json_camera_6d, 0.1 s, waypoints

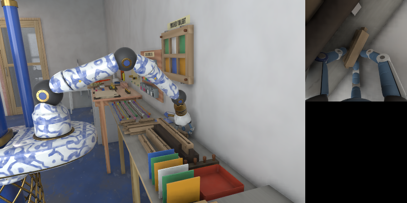R 178 169 1167, 21 75 62, 80 -50 33, 35, tips 0 -35 147, 18 10 146, -18 10 147. Base. Camera 1263, -4 -97 -22
{"arm": {"position": [0.178, 0.169, 1.167], "rotation": [-0.561, -0.431, 0.707, 0.801, -0.496, 0.335], "gripper": 0.035, "thumb": [0.000, -0.035, 0.147], "index": [0.018, 0.010, 0.146], "middle": [-0.018, 0.010, 0.147]}, "base": [0.000, 0.000, 0.000]}

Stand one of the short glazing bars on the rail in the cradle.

{"arm": {"position": [0.176, 0.173, 1.166], "rotation": [-0.562, -0.427, 0.708, 0.815, -0.430, 0.388], "gripper": 0.035, "thumb": [0.000, -0.035, 0.147], "index": [0.018, 0.010, 0.146], "middle": [-0.019, 0.010, 0.147]}, "base": [0.000, 0.000, -0.001]}
